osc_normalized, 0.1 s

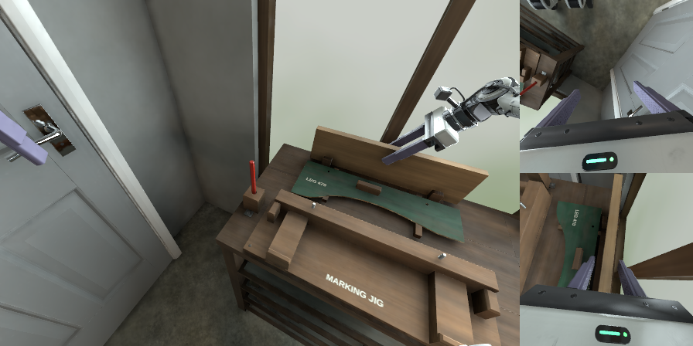R 591 -484 112, 32 43 -85, 81 -59 0, 55. L 430 351 337, 20 -1 -98, -11 99 -3, 128. Base. Head -9 46. Camera 150 -12 548, 69 -10 -72, -15 -99 0

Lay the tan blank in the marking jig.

[0.014, 0.019, -0.036, 0.000, 0.000, 0.000, 0.14, 0.000, 0.000, 0.000, 0.000, 0.000, 0.000, -1.00, 0.000, 0.000, 0.000, 0.000, 0.000]
